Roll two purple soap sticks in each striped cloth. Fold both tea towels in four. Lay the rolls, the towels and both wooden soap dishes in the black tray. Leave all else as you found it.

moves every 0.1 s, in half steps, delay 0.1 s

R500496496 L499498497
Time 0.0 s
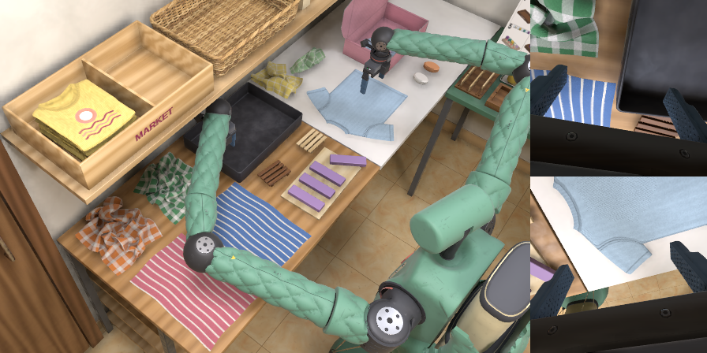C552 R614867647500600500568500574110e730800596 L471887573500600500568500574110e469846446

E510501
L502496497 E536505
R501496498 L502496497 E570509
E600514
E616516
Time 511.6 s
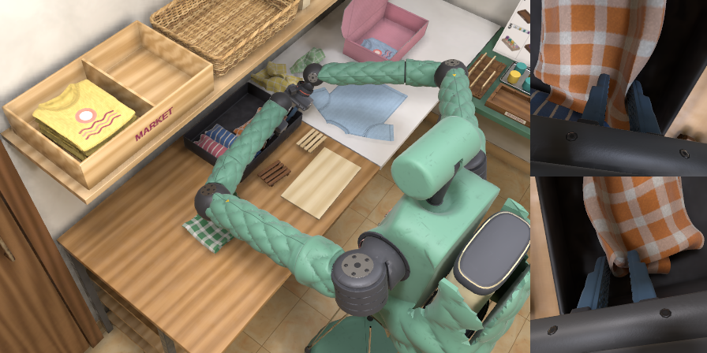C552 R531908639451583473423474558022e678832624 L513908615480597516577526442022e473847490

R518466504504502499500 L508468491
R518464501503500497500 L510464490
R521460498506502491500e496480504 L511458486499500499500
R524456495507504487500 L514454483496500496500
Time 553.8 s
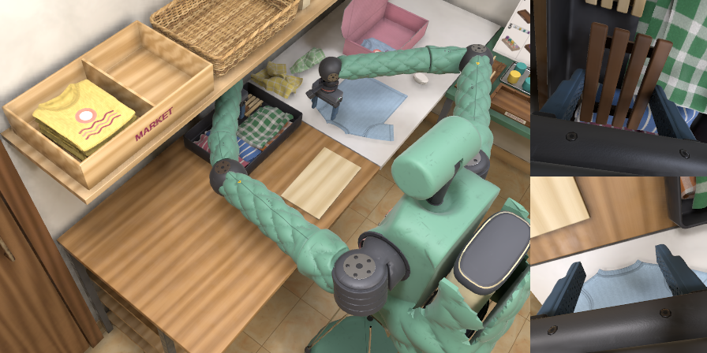C552 R569881620500600500424500565080e694813622 L480896633501600500580500440071e485836505

R561494440500504500500 L490530516
R556494445e542494482 L493528510
R536494463499502499500 L496518504
hold
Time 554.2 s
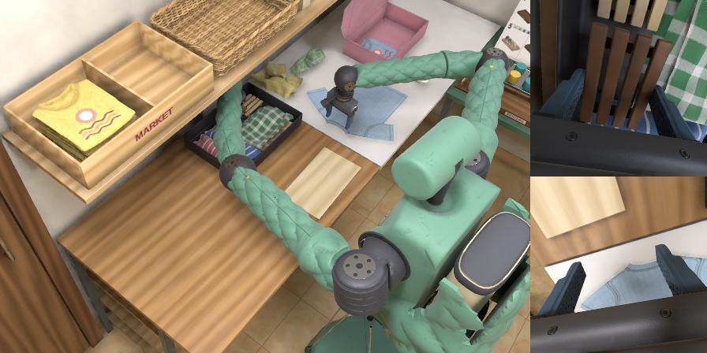C552 R581880609500600500426500567080e706812617 L478902638500600500580500440071e491837510

R499498496
L500498494
hold
hold
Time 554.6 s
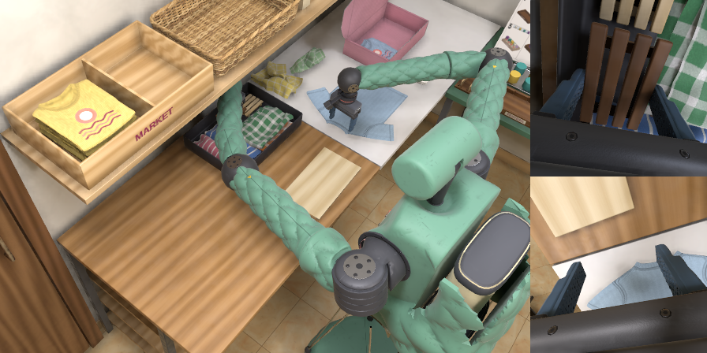C552 R583880607500600500426500568080e708812616 L478904638500600500580500440071e492837511

L503502494
L500512492
L500520492499500501500
L500518494
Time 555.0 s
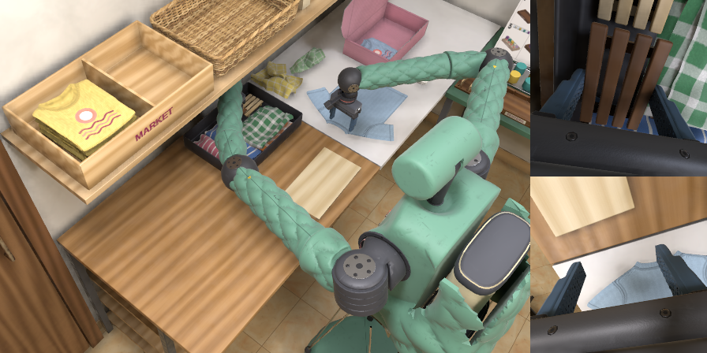C552 R583880607500600500426500568080e708812616 L478905638500600500580500440071e492838511

L503516497
L500514494
L500514494
L500514494
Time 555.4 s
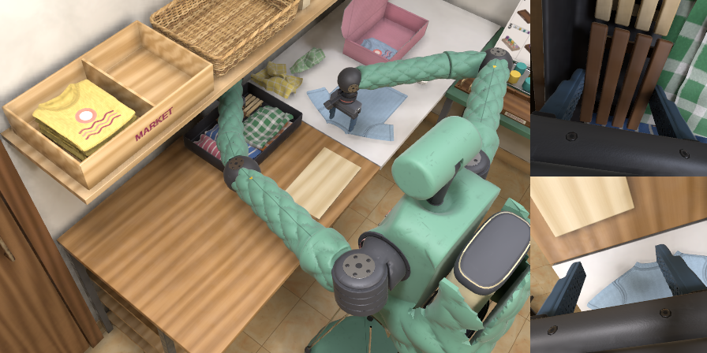C552 R583880607500600499426501568080e708812616 L478910638500600500580500440071e494840511

hold
L503500494
hold
hold
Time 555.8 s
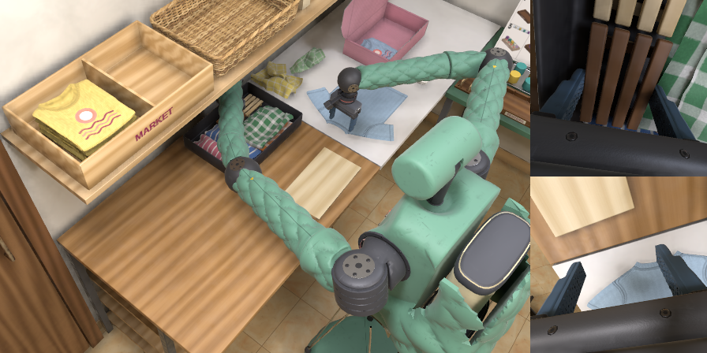C552 R583880607500600500426501568080e708812616 L478912637499600500580500440071e495841511

hold
L501498496
L501500496
L501502496
L501502496
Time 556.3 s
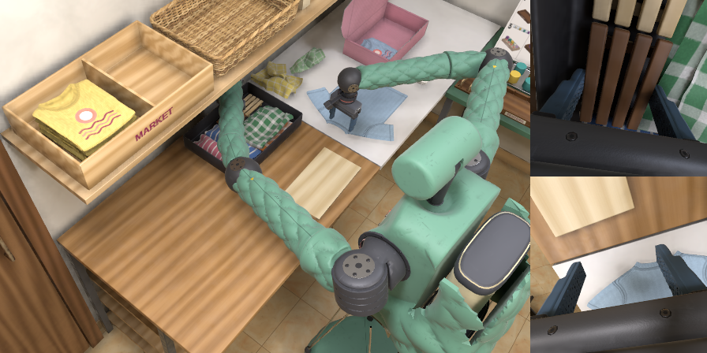C552 R583880607500600500426501568080e708812616 L478913637499600500580500440071e495841512

L501502496
L500502494
L501500493
L501500493
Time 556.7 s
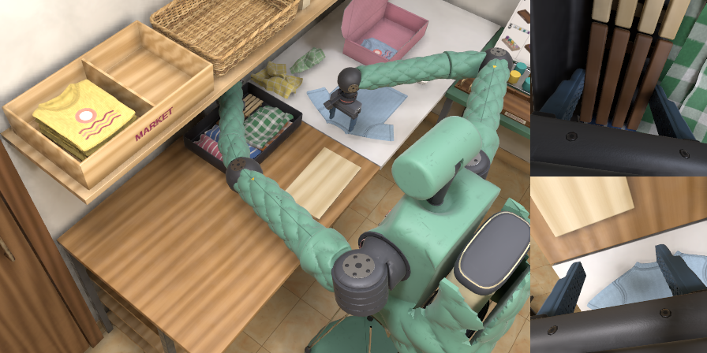C552 R583880607500600500426501568080e708812616 L478914637499600500580500440071e495842512

L500496494
hold
hold
hold
hold
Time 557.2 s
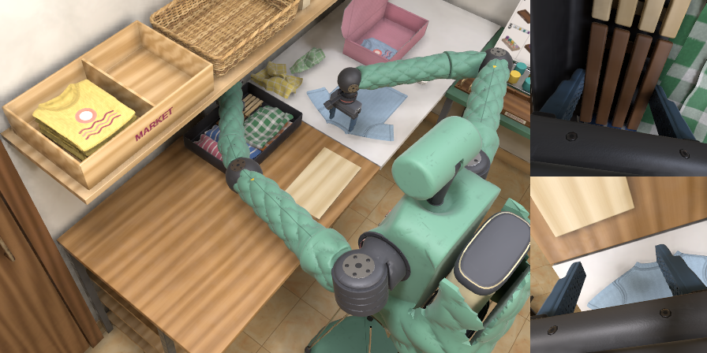C552 R583880607500600500426501568080e708812616 L478914637500600500580500440071e495842512

hold
L501496496500500500510
L503496497500500500509
hold
L503496494
hold
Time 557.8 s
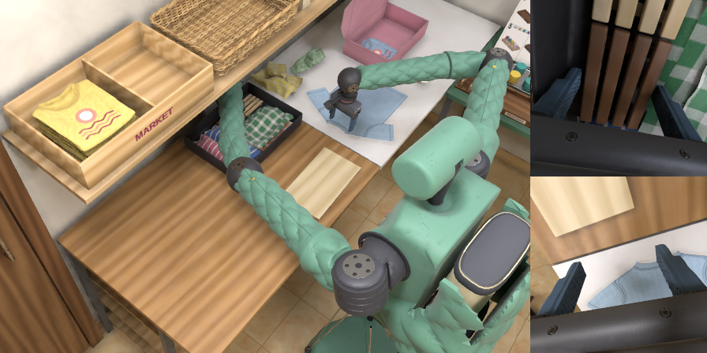C552 R583880607500600500426501568080e708812616 L478914638500600499580500440081e496842512

hold
hold
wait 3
L501484496
L501472496
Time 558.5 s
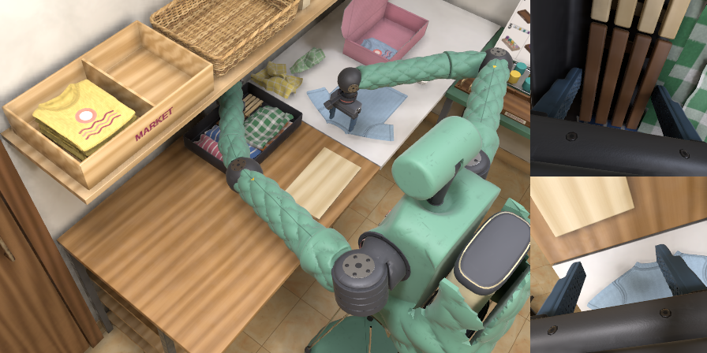C552 R583880607500600500426501568080e708812616 L478914637500600499580500440080e496842512

L501460496
L501454496
L503446494
L503444491
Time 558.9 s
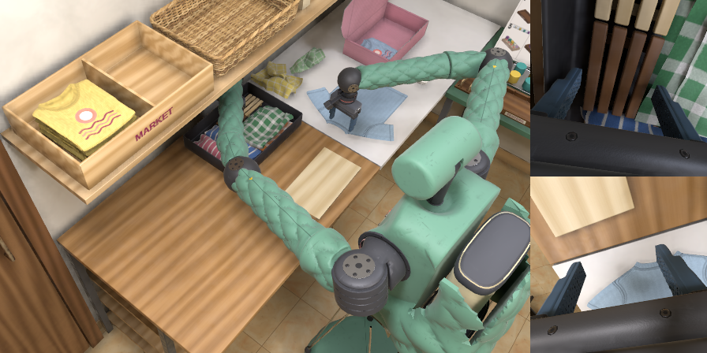C552 R583880607500600500426501568080e708812616 L478908638500600499580500440080e494840511

L507442490
L508444489
L508462491
hold
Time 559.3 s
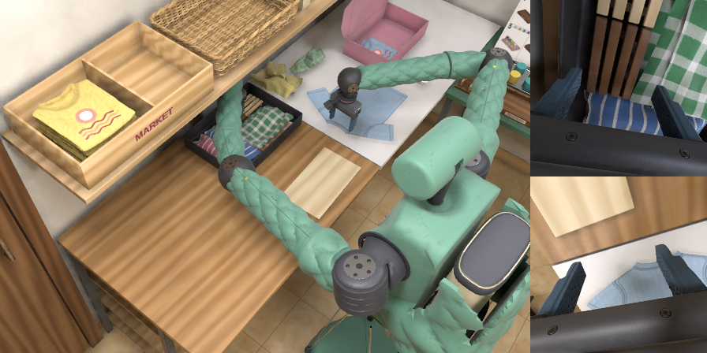C552 R583880607500600500426501568080e708812616 L479897637499600500580500440080e489836509

hold
hold
L511472466e481498485
L520448433e443500453
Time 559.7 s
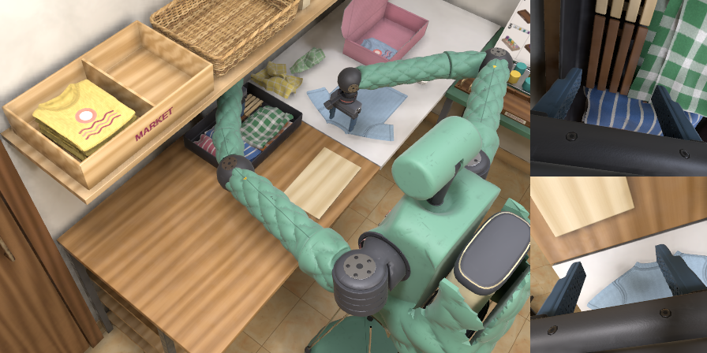C552 R583880607500600499426501568080e708812616 L479896636500600499580500440080e489836509

L522440412e430504434
L526450413e446508444
L523468413
L521482415
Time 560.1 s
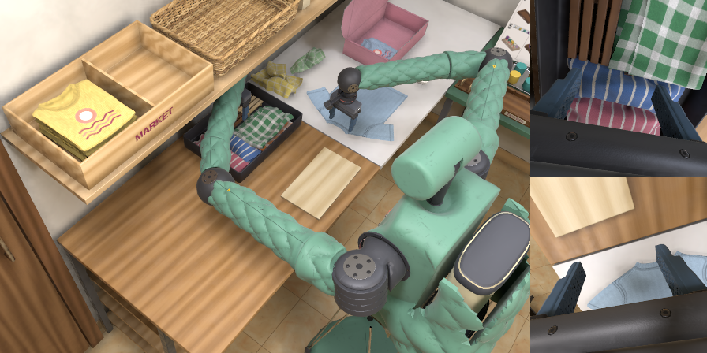C552 R583880607500600500426500568080e708812616 L484886622499600500580501440080e473836494

L517488413
L514490411
L511490405
L511490405e464514437
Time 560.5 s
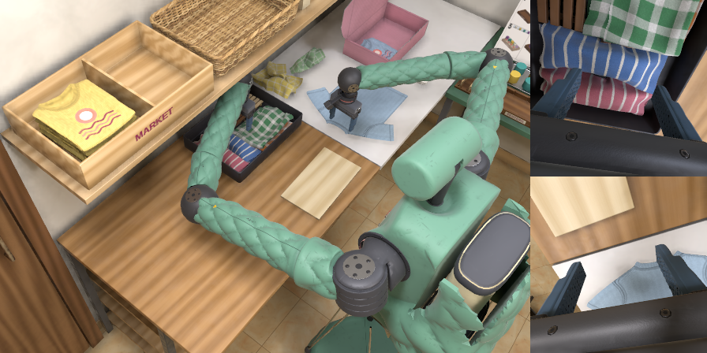C552 R583880607500600499426501568080e708812616 L487883605499600500580501440080e463840480

L511490405
L511492405
L509494405
L506492402
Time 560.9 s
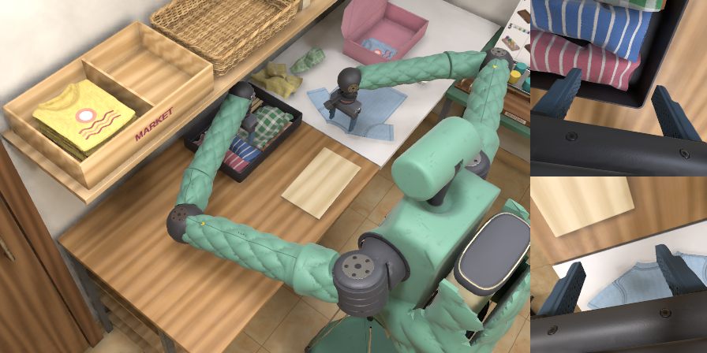C552 R583880607500600500426500568080e708812616 L490882586499600500580501440080e454842465

L504492404
L503494400
L502494401
L500494397e473504418
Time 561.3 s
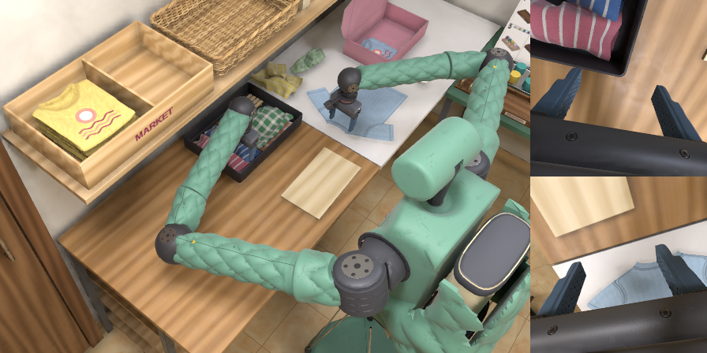C552 R583880607500600499426501568080e708812616 L491881567499600500580501440080e448845449

L500496397e476502418
L497496397e481502420
L494496394e482504413
L492494394e485500410
